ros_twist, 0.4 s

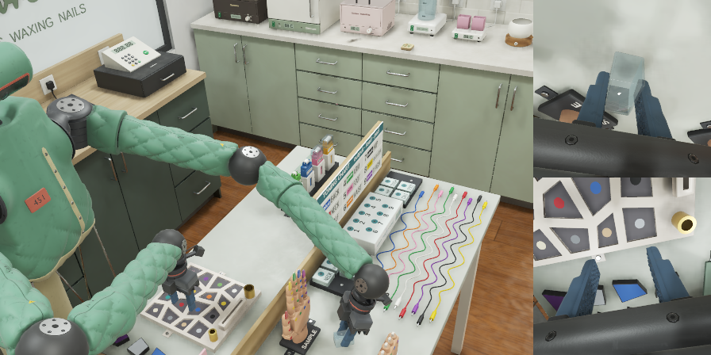R 514 -23 122, 0 0 -100, 98 -21 0, 50. L 948 47 28, -31 -17 -93, 47 -88 0, 28. Base. Camera 1162 -902 1246, -31 76 -57, 94 32 -9

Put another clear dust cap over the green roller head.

right_twist: {linear: {x: 0.000, y: 0.000, z: 0.000}, angular: {x: 0.00, y: 0.00, z: 0.00}}
right_gripper: {position: 0.050}
left_twist: {linear: {x: -0.006, y: 0.018, z: 0.204}, angular: {x: 0.00, y: -0.01, z: 0.04}}
left_gripper: {position: 0.021}
cmd_vel: {linear: {x: 0.000, y: 0.000}, angular: {z: 0.000}}
